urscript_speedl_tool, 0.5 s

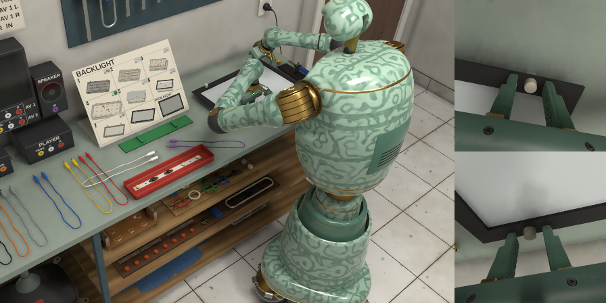R 195 1259 2012, -34 87 37, -74 1 -68, 33. L 156 1262 1641, -1 100 1, -73 0 -68, 33. Base. Camera 1314, 4 67 74, 100 -6 0

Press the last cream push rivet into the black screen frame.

speedl(in_tool([-0.042, -0.006, -0.113, 0.00, 0.04, 0.00]), a=5) # right
rq_move(86) # right
speedl(in_tool([-0.008, 0.019, -0.132, 0.00, 0.00, 0.00]), a=5) # left
rq_move(85) # left
set_base([0.000, 0.000, 0.000])
